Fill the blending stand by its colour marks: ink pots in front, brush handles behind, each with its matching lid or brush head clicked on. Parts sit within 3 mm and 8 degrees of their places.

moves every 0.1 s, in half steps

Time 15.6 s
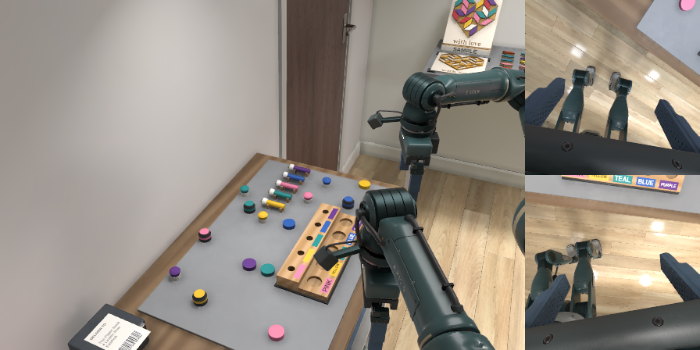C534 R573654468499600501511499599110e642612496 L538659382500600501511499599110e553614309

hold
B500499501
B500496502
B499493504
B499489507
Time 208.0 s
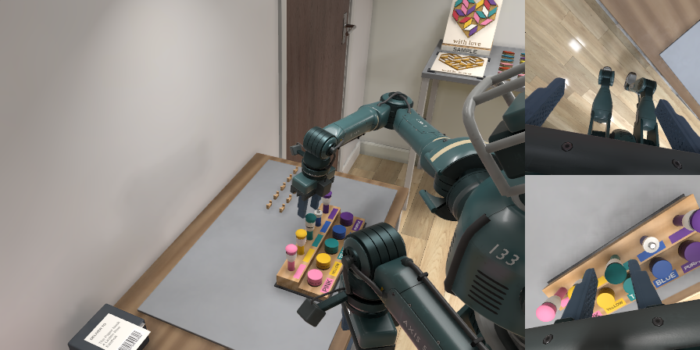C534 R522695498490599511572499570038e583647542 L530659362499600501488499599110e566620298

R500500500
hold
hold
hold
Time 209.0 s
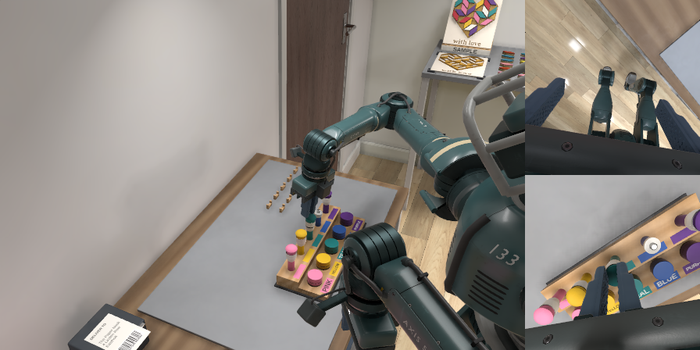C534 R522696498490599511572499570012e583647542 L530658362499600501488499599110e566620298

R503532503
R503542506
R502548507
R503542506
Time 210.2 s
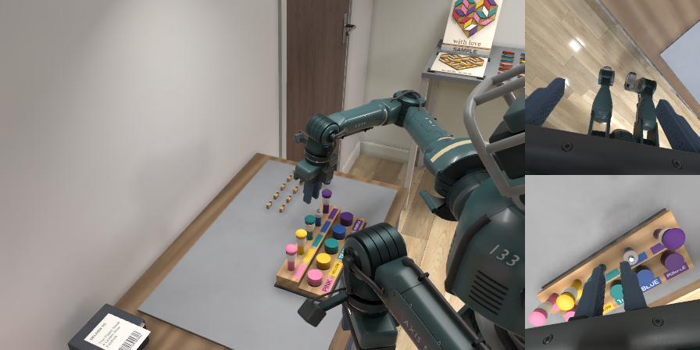C534 R525691506491599510572500570019e593646544 L530658362499600501488499599110e566620298

R527512595497500497500e574504502
R530516595497500497500e565506500
R530516592497500497500e559504497
R527518592497500497500
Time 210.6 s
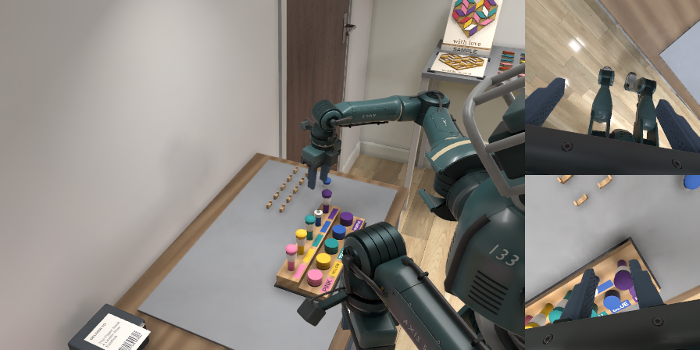C534 R531694527493600507572500570040e609647544 L530658362499600501488499599110e566620298

R528518594498500496500
R528518594498500496500
R528520591497500497500
R527526589497500497500e511506499
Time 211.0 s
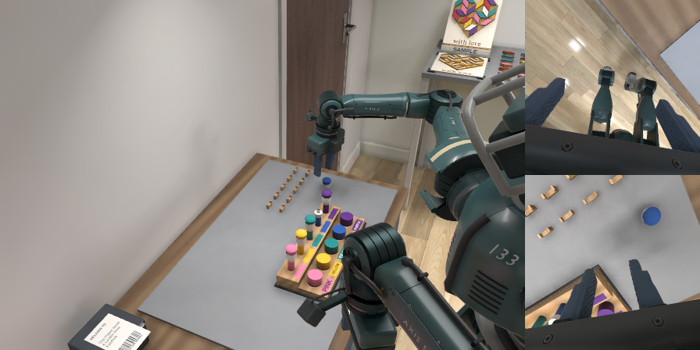C534 R539698551497600504572499570040e616646543 L530659362499600501488499599110e566620298

R525536585498500496500
R523548578498500496500
R517556553497500497500
R510554528497500497500
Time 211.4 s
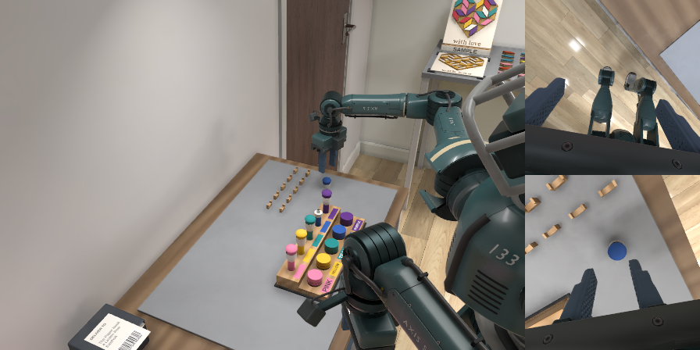C534 R544709567500600501571499570040e615647543 L530658362499600501488499599110e566620298

R503532511
R500510503
hold
hold
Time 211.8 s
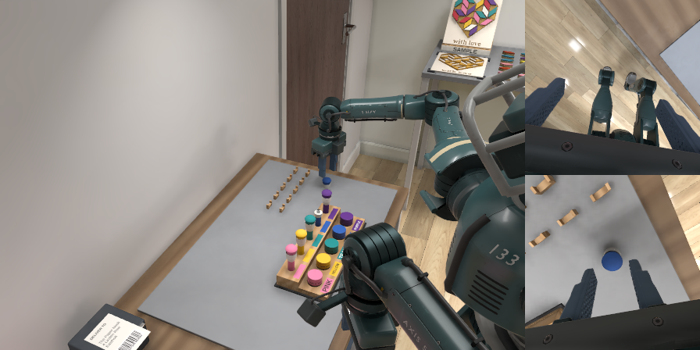C534 R544713569501600501571499570040e614647543 L530659362499600501488499599110e566620298

R499518499
R499536499
R500542500
R500538500
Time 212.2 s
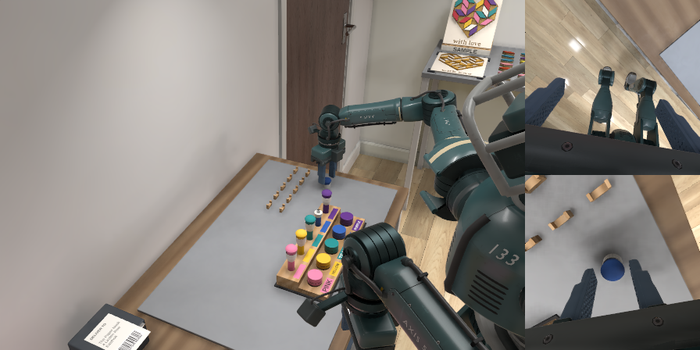C534 R544719569501600501571499570040e613647543 L530659362499600501488499599110e566620298

R500530500
R500524500e499506501
hold
R500504500
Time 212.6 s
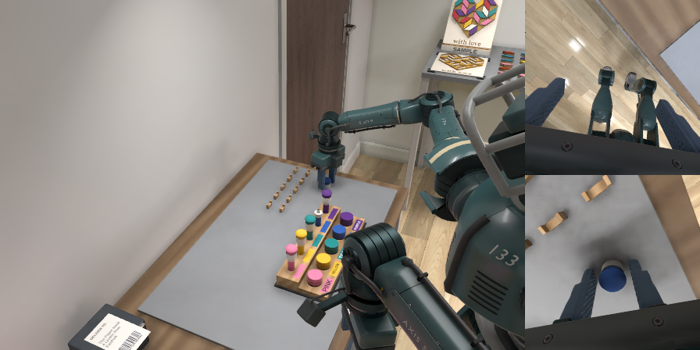C534 R544724569501600501571499570040e612647543 L530659362499600501488499599110e566620298

R500500500
R500500500500500500460
hold
hold
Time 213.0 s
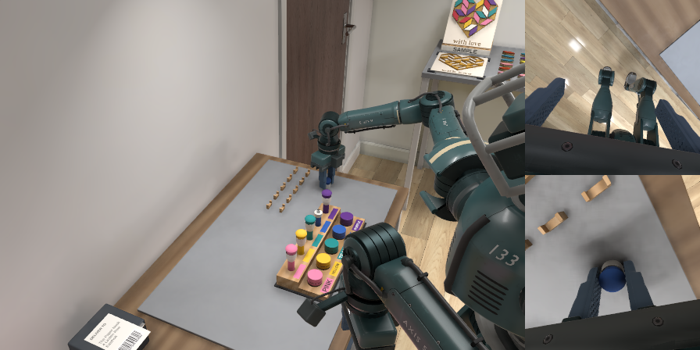C534 R544724569501600501571499570027e612647543 L530659362499600501488499599110e566620298

hold
R500502500
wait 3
R500472500
R498442496
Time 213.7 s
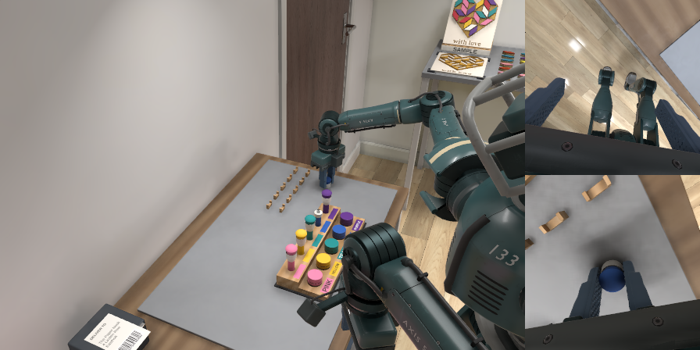C534 R544722569501600501571499570026e612647543 L530659362499600501488499599110e566620298

R496422483
R494414468e515502498
R489420450
R484432431
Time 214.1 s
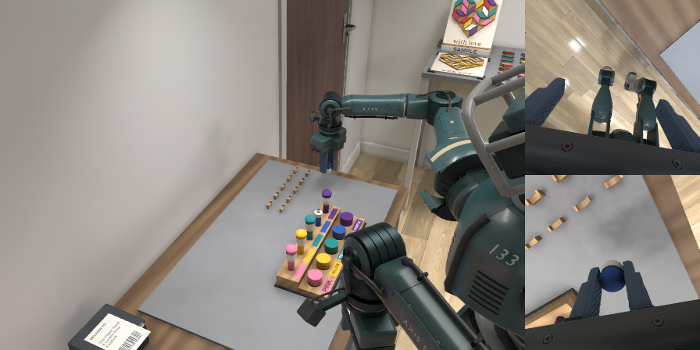C534 R543704562500600501572499570026e616647543 L530658362499600501488499599110e566620298

R482450416
R480464409
R477472406e482504505
R477476403e471508506
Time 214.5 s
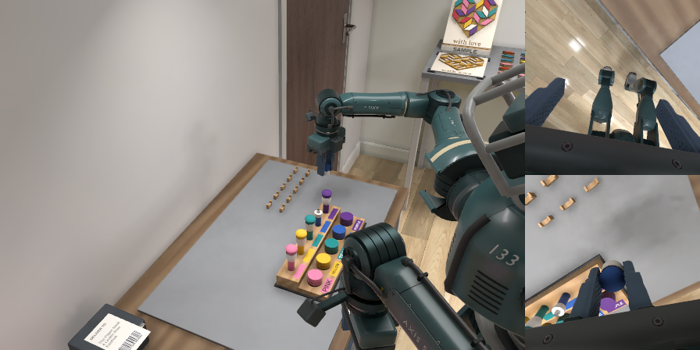C534 R538695542500600501572499570026e613646543 L530659362499600501488499599110e566620298

R477478403
R479482405
R480496403
R479510408
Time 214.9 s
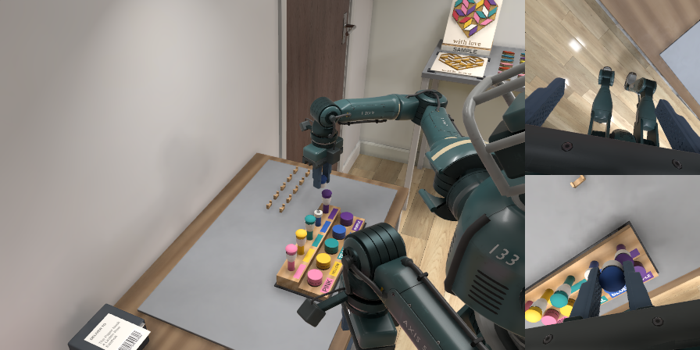C534 R533691520500600501572499570026e604646544 L530659362499600501488499599110e566620298

R484530434
R491544462
R496532483
hold
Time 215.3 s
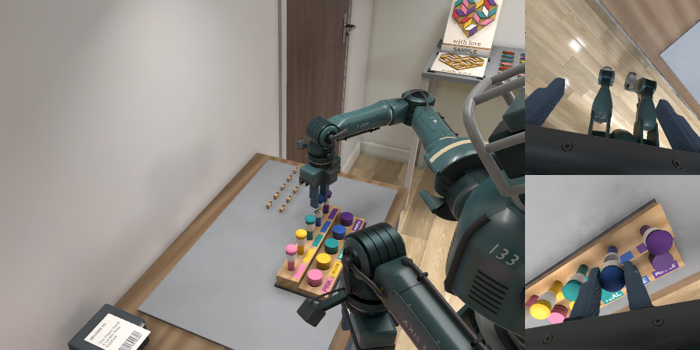C534 R530698510500600501572499570026e598646544 L530659362499600501488499599110e566620298

R500500500
hold
R500502500
R500510500
R500520500
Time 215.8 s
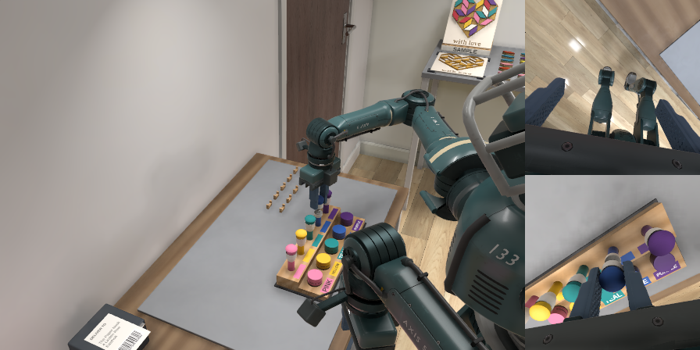C534 R530699510500600501572500570026e598646544 L530659362499600501488499599110e566620298

R500526500
R500526500
R501520501
R504522501
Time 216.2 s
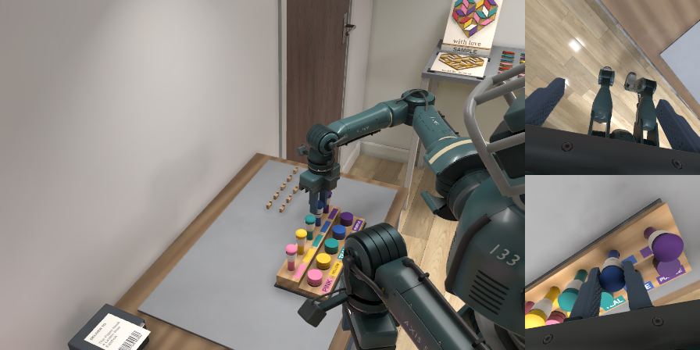C534 R530703510499600501572500570026e598646544 L530658362499600501488499599110e566620298

R503526503
R503528503
hold
hold
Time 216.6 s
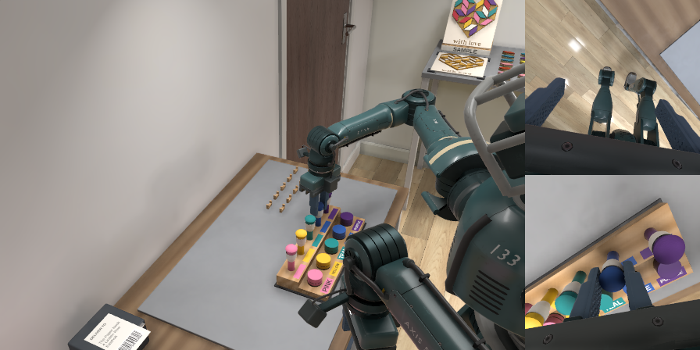C534 R530704510499600501572500570026e598646544 L530659362499600501488499599110e566620298

hold
R503524503
R503528503
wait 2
R501516501
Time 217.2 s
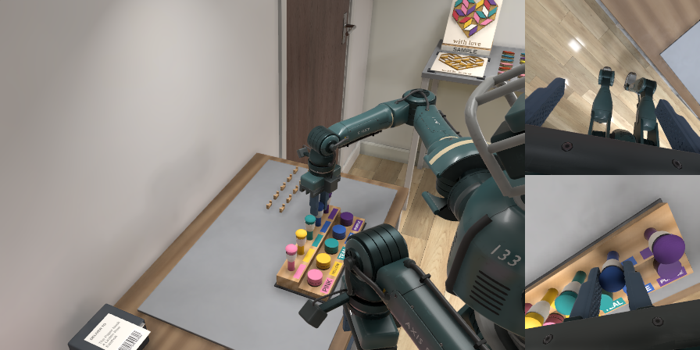C534 R531704510498600501572500570026e598646544 L530659361499600501488499599110e566620298

R499504501
R500496500
R500490500
hold
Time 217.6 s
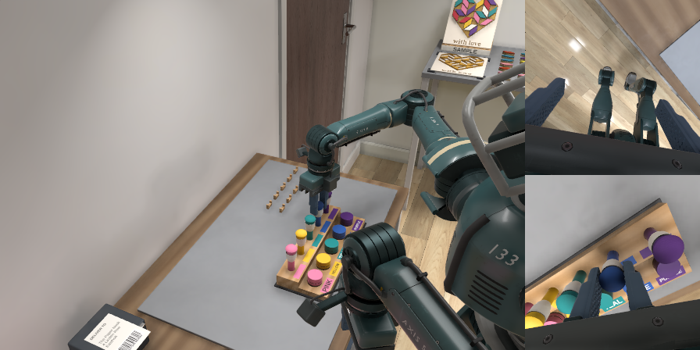C534 R530704510500600501572500570026e598646544 L530659362499600501488499599110e566620298

R500496500
hold
hold
R500506500
R500510500501500501512
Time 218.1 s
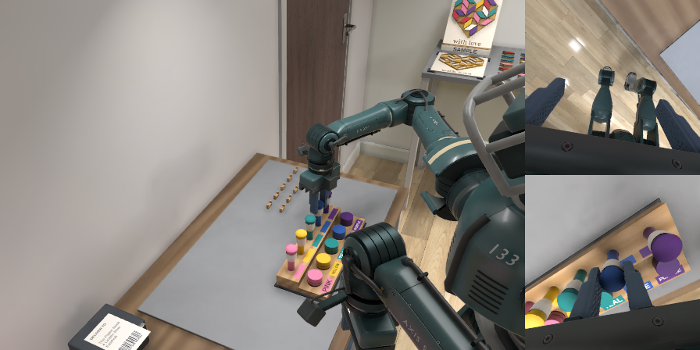C534 R530703510499600501572500570026e598646544 L530658362499600501488499599110e566620298

R500508500
hold
hold
hold
hold
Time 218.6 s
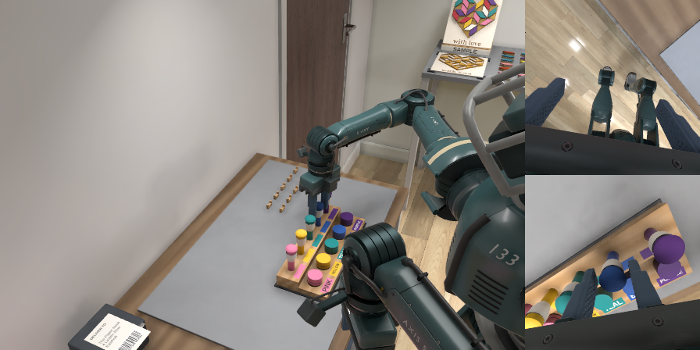C534 R530704510499600502572500570038e598646544 L530659362499600501488499599110e566620298

R500476500
R503450500
R510434495e501504501
R522428488500500500536e507506501
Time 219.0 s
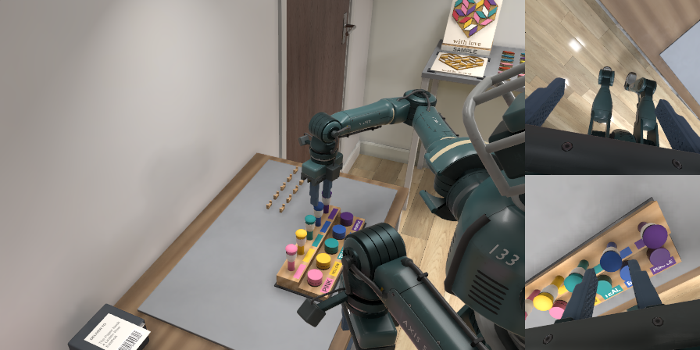C534 R532693509499600501572500570040e598646544 L530659362499600501488499599110e566620298

R546444477e521506500
R562468470
R561492472
R547506478
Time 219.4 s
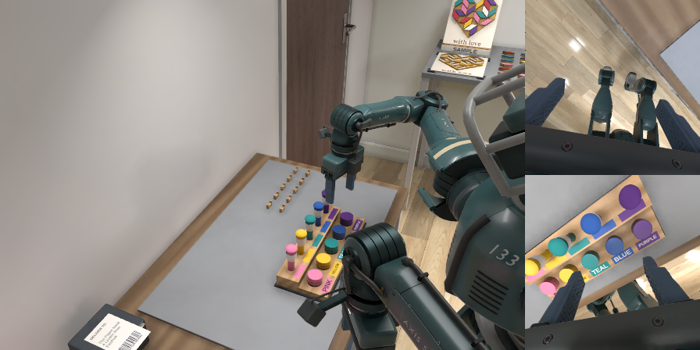C534 R543686504498600502572500570071e605647544 L530659362499600501488499599110e566620298

R525508488
R507504495
hold
hold
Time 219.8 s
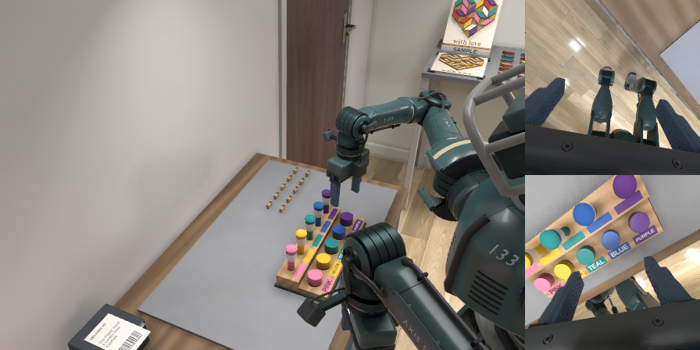C534 R546688502499600501572500570074e608647544 L530659362499600501488499599110e566620298

hold
hold
hold
hold
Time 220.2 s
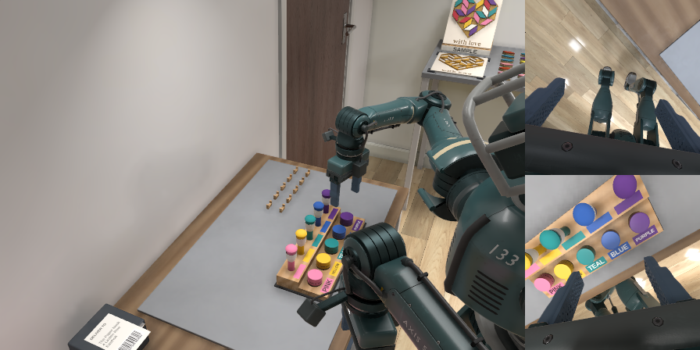C534 R546688502499600501572500570074e607647544 L530659362499600501488499599110e566620298

hold
hold
hold
hold
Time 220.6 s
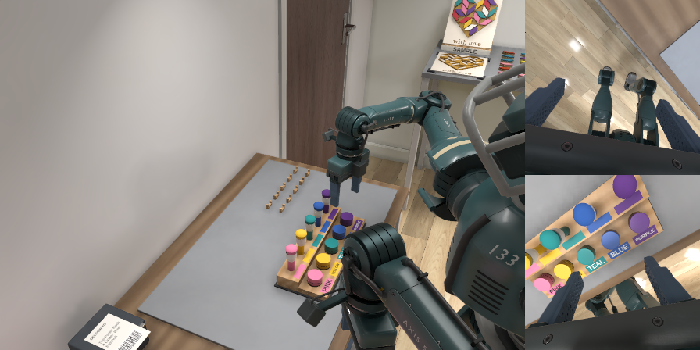C534 R546688502499600501572500570074e607647544 L530659362499600501488499599110e566620298

done
